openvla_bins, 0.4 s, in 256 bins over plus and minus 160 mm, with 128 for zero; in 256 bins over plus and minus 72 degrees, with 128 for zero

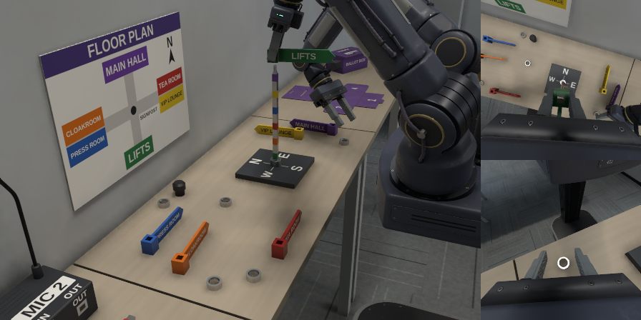R 316 -122 1464, 51 84 -15, -72 33 -61, 52. L 81 -260 1195, -22 85 49, 25 -43 87, 25. Base. Camera 1381, -4 -90 -44

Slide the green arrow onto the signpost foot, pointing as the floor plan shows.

128 128 128 128 128 128 121 131 125 138 129 141 135 1 128 128 128
